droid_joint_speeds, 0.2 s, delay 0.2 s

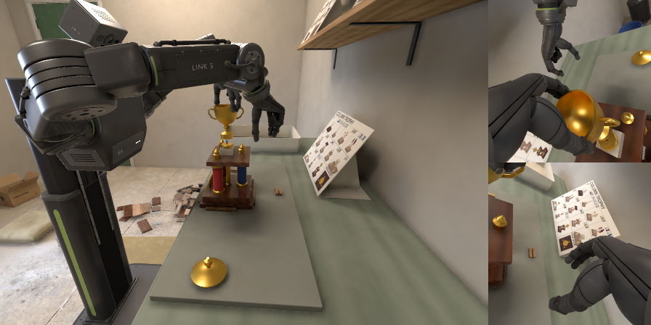R joints 119 40 -106 84 117 -58 -9, 585 -129 287, 0 1 -100, 64 77 1, 53, tips 13 6 105, 20 72 106, 6 72 105, -8 34 55, -18 33 50. L joints 131 32 -101 107 105 -60 37, 463 7 339, 0 -1 -100, -76 65 -1, 69, tips 13 1 105, 20 -81 105, 5 -81 105, -8 -34 48, -18 -34 44. Torso joints 672. Base. Camera 567 -709 440, -6 93 -37, 100 6 0

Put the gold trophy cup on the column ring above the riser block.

[0.00, 0.00, 0.00, 0.00, 0.00, 0.00, 0.01, 0.34, 0.000, 0.000, 0.000, 0.000, 0.000, 0.000, 0.000, 0.000, 0.000, 0.000, 0.000, 0.000, 0.000, 0.000, 0.000, -0.01, 0.02, 0.00, 0.00, 0.00, 0.02, -0.01, 0.33, 0.000, 0.000, 0.000, 0.000, 0.000, 0.000, 0.000, 0.000, 0.000, 0.000, 0.000, 0.000, 0.000, 0.000, 0.000, 0.000, 0.000, 0.000, 0.00]
